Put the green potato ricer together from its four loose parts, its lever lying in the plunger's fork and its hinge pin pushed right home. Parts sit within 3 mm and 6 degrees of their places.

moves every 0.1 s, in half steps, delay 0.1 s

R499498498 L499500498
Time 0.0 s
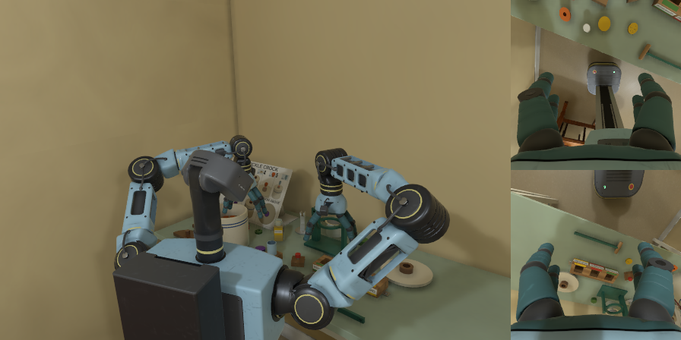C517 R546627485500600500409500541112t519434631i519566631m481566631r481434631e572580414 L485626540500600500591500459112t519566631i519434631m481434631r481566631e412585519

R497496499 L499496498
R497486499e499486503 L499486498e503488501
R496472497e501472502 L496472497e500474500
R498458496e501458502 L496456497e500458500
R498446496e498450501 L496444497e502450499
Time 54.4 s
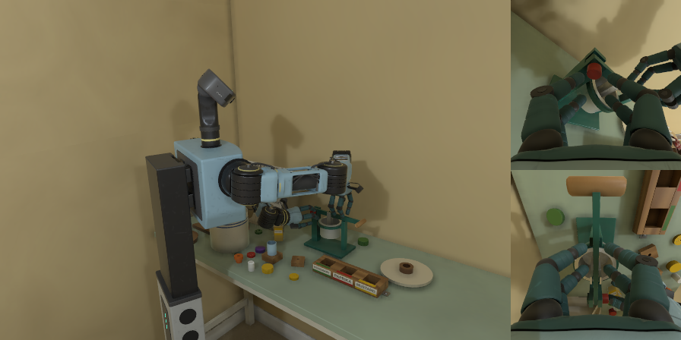C517 R579652592501600500431500428022t518481631i519519631m481519631r481481631e553592520 L549662601583525550551429451030t518523631i519477631m481477631r481522631e479627642

R498416496 L458470459
R497434499 L467476467
R497460499 L481486481
R497480499
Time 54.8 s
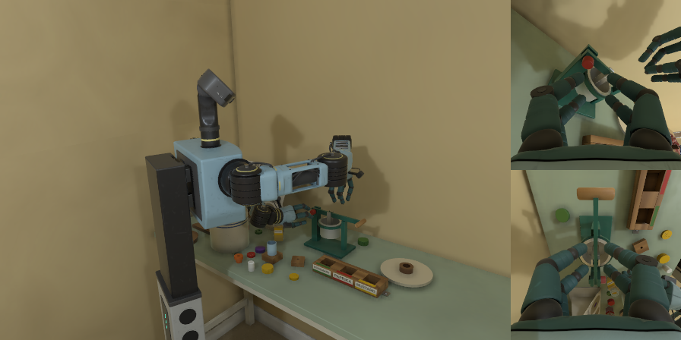C517 R578638592501600500431500428022t518481631i519519631m481519631r481481631e553586520 L542658594583525550551429451030t518523631i519477631m481477631r481523631e480628639

hold
L497498499
hold
hold
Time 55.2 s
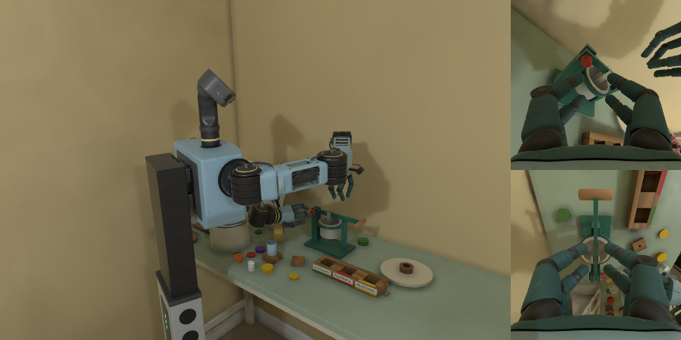C517 R578637592500600500431500428022t518481631i519519631m481519631r481481631e553586520 L542657594583525550551429451030t518523631i519477631m481477631r481523631e480628639

hold
hold
hold
hold
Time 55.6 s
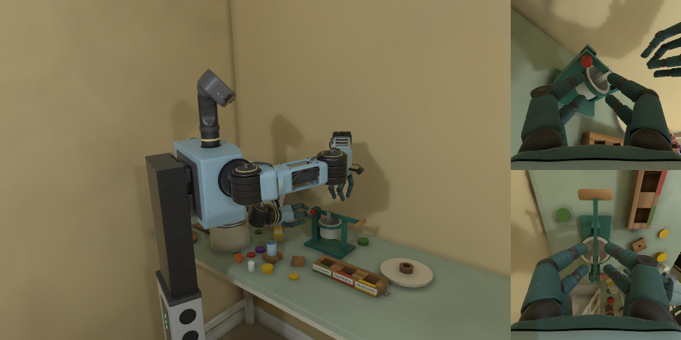C517 R578637592500600500431500428022t518481631i519519631m481519631r481481631e553586520 L542657594583525550551429451030t518523631i519477631m481477631r481523631e480628639

hold
hold
hold
hold
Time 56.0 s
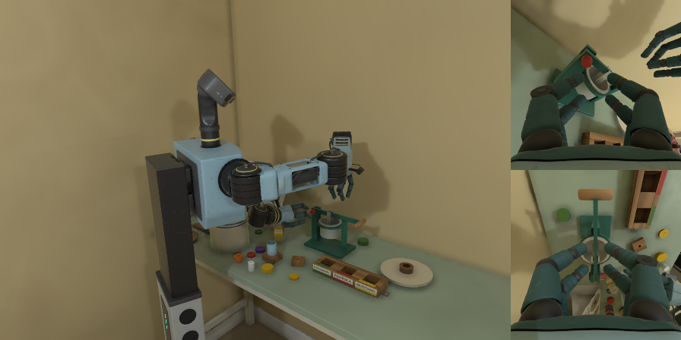C517 R578637592500600500431500428022t518481631i519519631m481519631r481481631e553586520 L542657594583525550551429451030t518523631i519477631m481477631r481523631e480628639

done
